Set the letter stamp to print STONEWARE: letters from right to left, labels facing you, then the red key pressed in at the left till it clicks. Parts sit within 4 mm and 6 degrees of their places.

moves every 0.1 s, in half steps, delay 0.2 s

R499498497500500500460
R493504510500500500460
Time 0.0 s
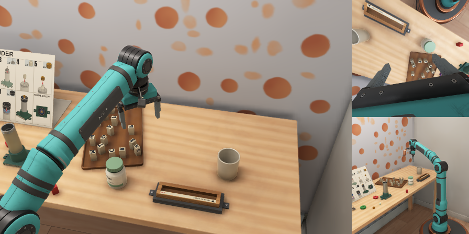C541 R470708480500600500410500456110

R484514528500500500460
R472528555500502500460
R461540579500506500470
R452550601500510500500
R445558616500512500500
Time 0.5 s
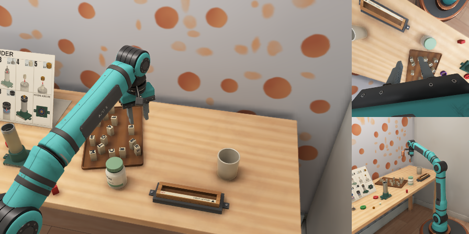C541 R467712486500600500410500457034

R440562622502514501500
R439564626502516501500
R439562626502516501500
R441562627503516499500
R441562627503516499500
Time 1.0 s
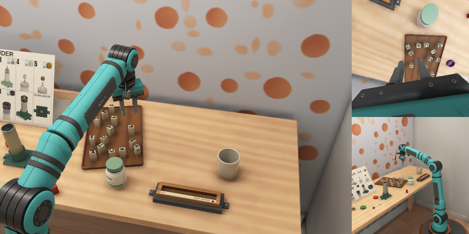C541 R455725513500600499406500467034

R441564627502516501500
R441564627502516501500
R441564627500516500500
R439562626500516500500
R439564626502516501500
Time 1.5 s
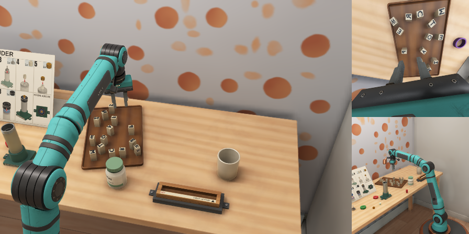C541 R442740542500600500402500479034

R441564621502514501500
R448562610502512501500
R455558594502510501500
R462554577
R472546555
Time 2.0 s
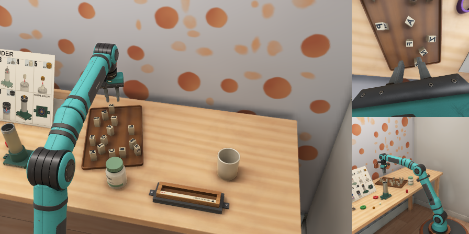C541 R429755569500600500401500490034

R482540536
R490528518
R496514505500502500500
hold
hold
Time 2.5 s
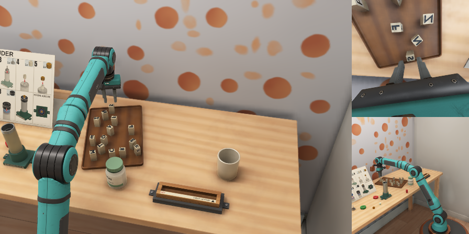C541 R424765579500600500400500491034

R499496497
hold
hold
R498494495
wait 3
R499496497
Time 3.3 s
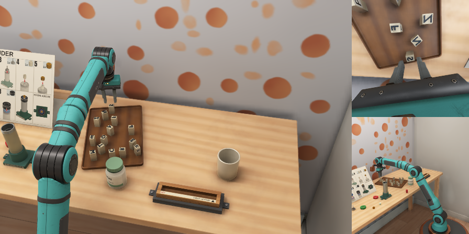C541 R424764579500600500400500492034

hold
R499498497
R500514496
R501532494501498498500
R501546494
R500548496
R499536497
R499522497
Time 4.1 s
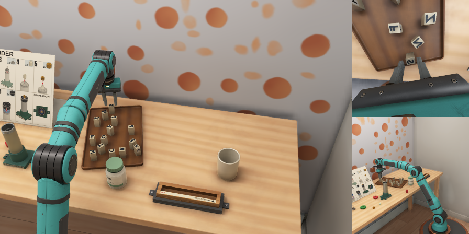C541 R424770579500600500400500491034

hold
hold
hold
R499498497500500500466
hold
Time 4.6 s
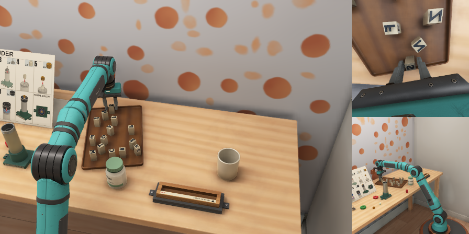C541 R424775579501600500400501491034

hold
hold
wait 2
R499472497
R502446496
R509412484500502500500
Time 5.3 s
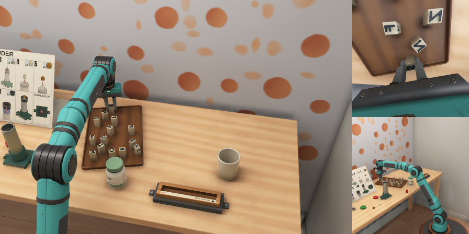C541 R424775579500600500400500491023

R522396468500506500500
R549404436502516501500
R574426405500528500500
R592454383500540500500
R598476375500550500500
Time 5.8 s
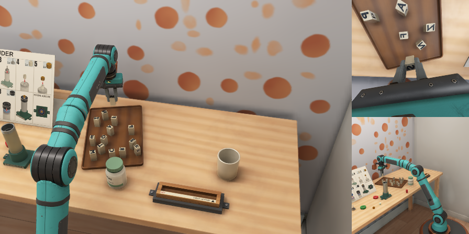C541 R430757572500600500400500497023

R599490373500556500500
R599496373500558500500
R599496373499560497500
R601496374499560497500
R600496371499560497500
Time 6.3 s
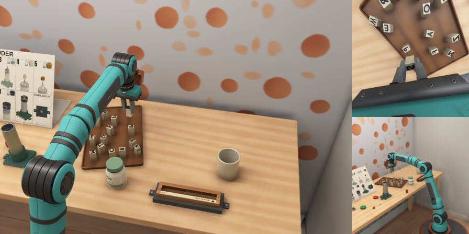C541 R452753545499600501407499536023

R601498372500558500500
R601498372500558500500
R601498372498558499500
R600496371499560497500
R599496373499560497500
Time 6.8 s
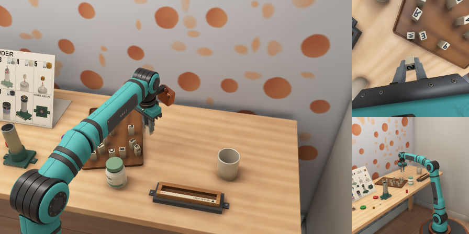C541 R474753517499600501433499574023

R601496374499560497500
R603498373498558499500
R603498373498558499500
R601498372498558499500
R601498372499558497500
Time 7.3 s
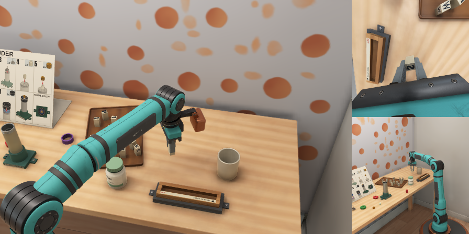C541 R497753489500600500473499596023

R601500374498556499500
R595506382498546499500
R588514392498534499500
R572528414499520497500
R559538434501512498500
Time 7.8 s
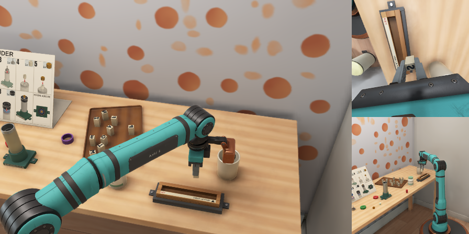C541 R521754460499600500516500599023

R539542460
R522540479
R508526492498500499500
hold
hold
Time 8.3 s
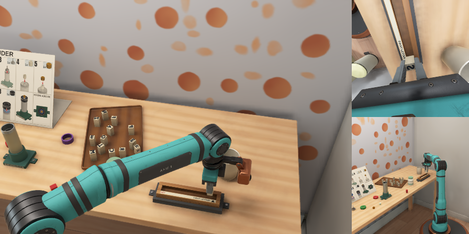C541 R529763451500600501521499598023

hold
hold
R502502496
R502506496
R503510497
R505510498
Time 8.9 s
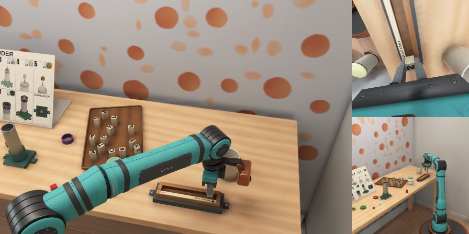C541 R529764451500600500521500598023

R506510496
R506508496
R504508495
R504510495
R504510495
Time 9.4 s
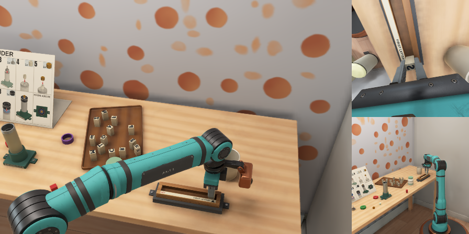C541 R531766451500600500521500598023

R504510495
R503510497
R505510498
R503508497
hold
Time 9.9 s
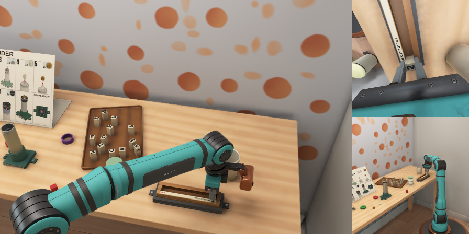C541 R532769451500600500521500598023

hold
R499498497
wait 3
R499498497500500500511
hold
hold
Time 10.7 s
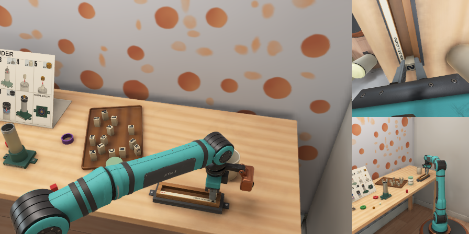C541 R532770451500600500521500598023

hold
R499494497
R499474497
R499450497
R496418500
R484398506500496500500
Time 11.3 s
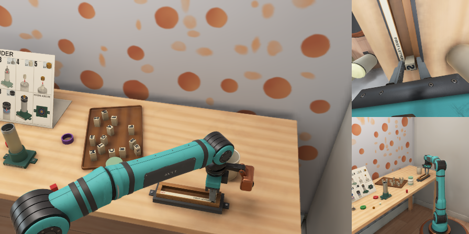C541 R532769451500600500521500598034

R446404529500482500500
R406428551500464500500
R381458564502440501500
R377478569502424501500
R377490567502414501500
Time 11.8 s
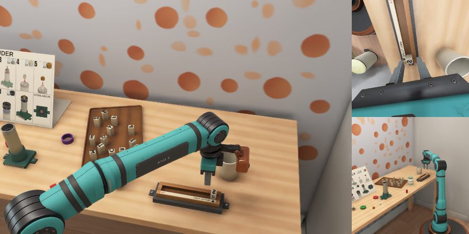C541 R524751455500600500512500599034

R377496567500410500500
R377498567499408502500
R377498567501408503500
R378500569501408503500
R377500567502408501500
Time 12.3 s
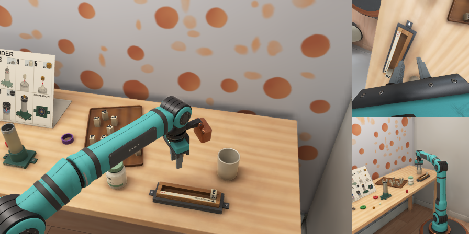C541 R497748471501600500450501587034

R377498569502408501500
R377498569501408503500
R378498569501408503500
R378500569499410502500
R377500567501410503500
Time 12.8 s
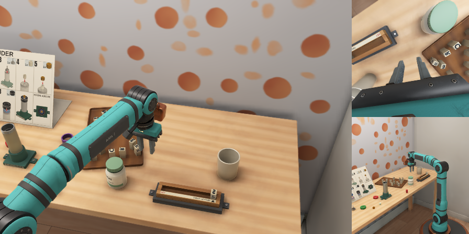C541 R470748486501600500406501534034

R377500567501410503500
R377504569501408503500
R378512569500412500500
R386530566500426500500
R399546557501444503500
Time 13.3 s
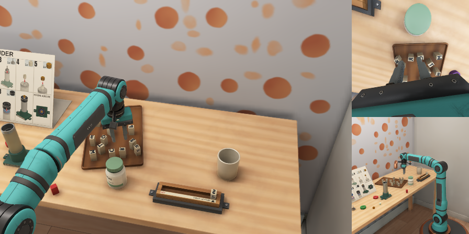C541 R443748502501600500406500465034

R429564539501466503500
R457572523
R482566507
R493552501
R499530497
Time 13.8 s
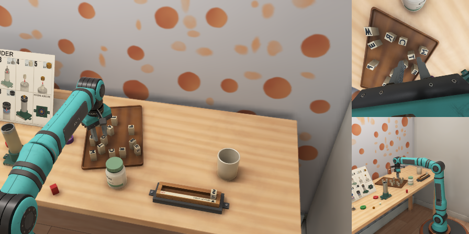C541 R424759513501600500427500431034

hold
hold
hold
R499510497
R499522497
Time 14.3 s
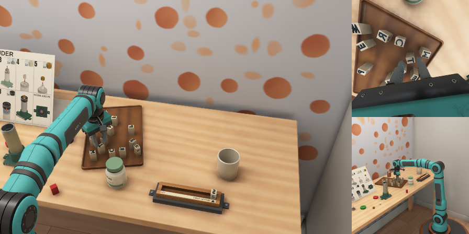C541 R423766514500600500427500431034

R499538497
R498542499
R499534497
R499520497
hold
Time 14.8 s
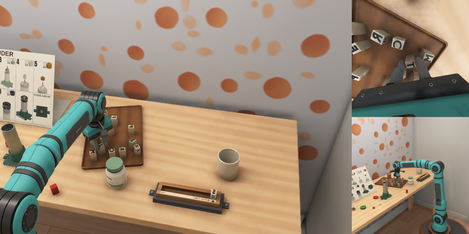C541 R423773514500600500427500431034

R499500497
hold
R499498497500500500467
hold
hold
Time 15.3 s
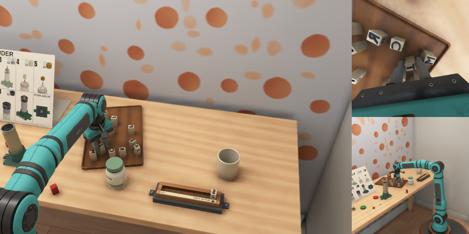C541 R423775514500600500427500431033

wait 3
R499472497
R502446496
R514412488500506500500
R531398479500514500500
R564408458500536500500
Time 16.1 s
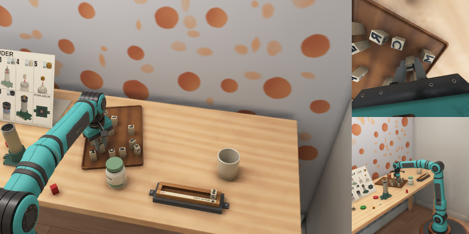C541 R423771514500600500427500431023

R591432441500558500500
R609460430500578500500
R614478427501586498500
R614490427499590497500
R614496427499592497500
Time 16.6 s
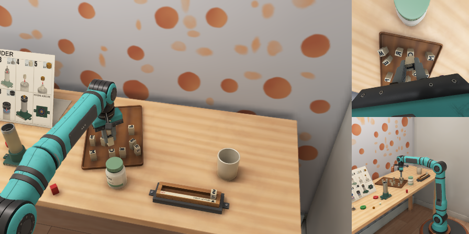C541 R438755505499600500410499457023

R614498427499594497500
R615498426499594497500
R615498426499592497500
R615500426499592497500
R614500427501592498500
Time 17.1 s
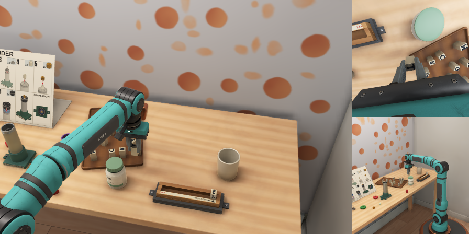C541 R463753489499600500404499527023

R614498427501592498500
R614498427499592497500
R615498426498592499500
R614502427498594499500
R614504427498592499500
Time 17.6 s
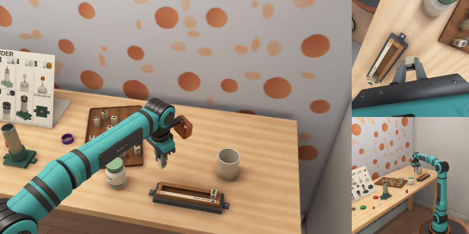C541 R489753474500600501444499583023

R613510429499584497500
R608518431499572497500
R594532443499550497500
R574540454498530499500
R548546471498514499500
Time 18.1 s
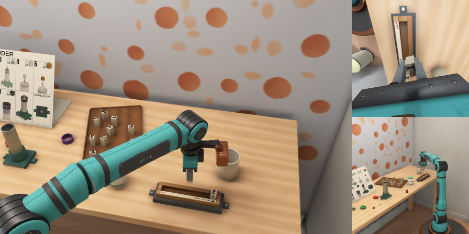C541 R514755458500600501508499600023

R526542485
R509528495
hold
hold
hold
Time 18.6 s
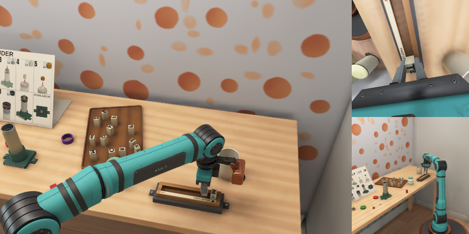C541 R524764452500600500522500598023

hold
R502502496
R503506497
R506508496
R506508496
R506508496
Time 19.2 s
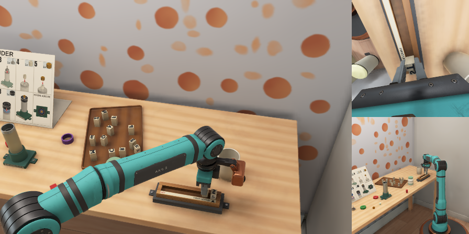C541 R525765452500600500521500598023

R504510495
R504510495
R504512495
R506510496
R506510496
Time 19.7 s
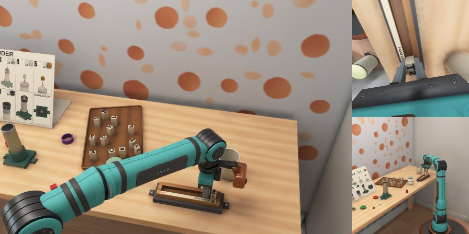C541 R526768452500600500521500598023

R506508496
hold
hold
R499498497
hold
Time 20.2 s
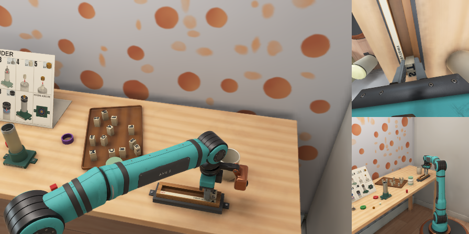C541 R527770452500600500522500598023

hold
hold
hold
R499500497
hold
hold
R499500497500500500511
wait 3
R499486497
R499464497
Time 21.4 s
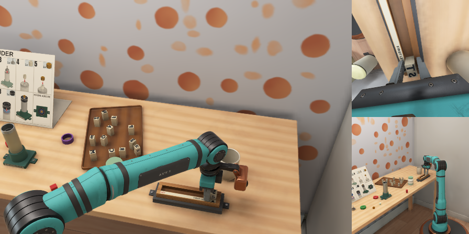C541 R527770452500600500522500598034

R491436500
R476414509
R446414524
R408436545502502501500
R377462562
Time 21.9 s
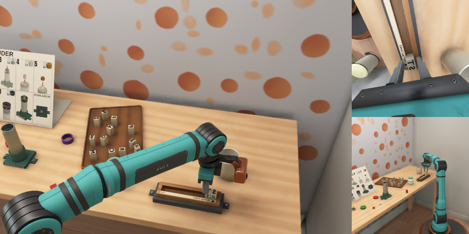C541 R525759453500600500522500598034

R362482571500504500500
R360492572500506500500
R360496572
R358498571502506501500
R357498573502506501500
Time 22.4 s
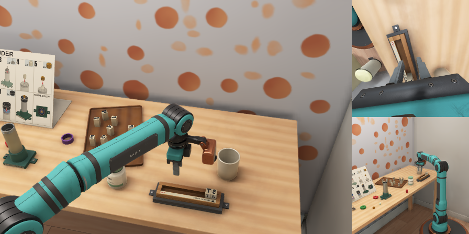C541 R498753467501600500524500597034

R357500573501506503500
R359498574501506503500
R359498574501506503500
R359498574502506501500
R357500573502506501500
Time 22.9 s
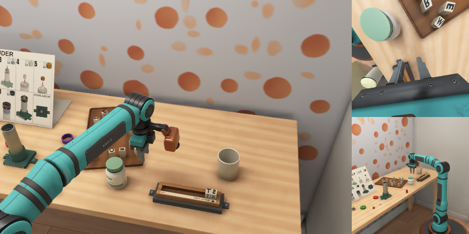C541 R467753484501600500529500596034

R357500573502506501500
R380500561
R427500538
R469498515
hold
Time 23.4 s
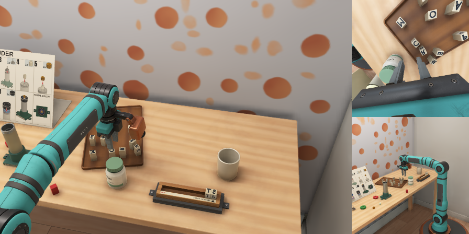C541 R437753499501600500532500595034

hold
hold
R456504531500502500500
R417512562500504500500
R408528591500504500500
R435542594500504500500
